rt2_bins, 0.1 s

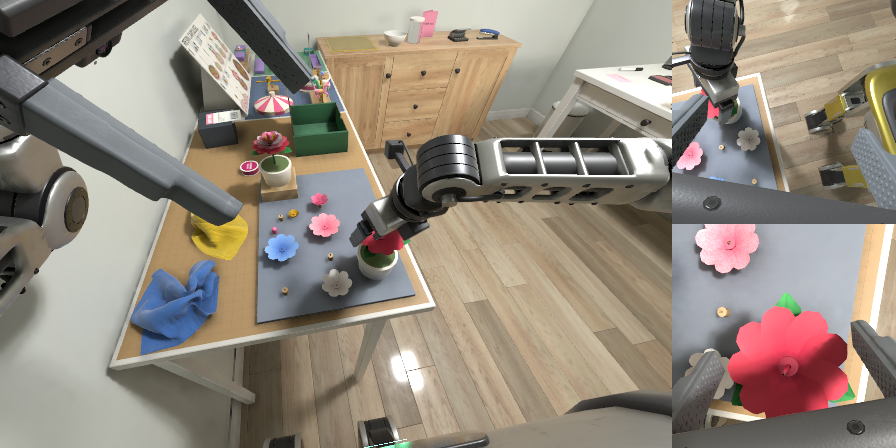R 406 -138 129, 37 15 -92, 37 -93 0, 98. L 268 12 419, -13 -63 -76, -91 38 -17, 110. Base. Camera 117 -12 496, 65 -10 -76, -15 -99 0

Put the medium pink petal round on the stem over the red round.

0 128 128 135 128 128 128 28 128 128 128 128 128 128 0 128 128 128
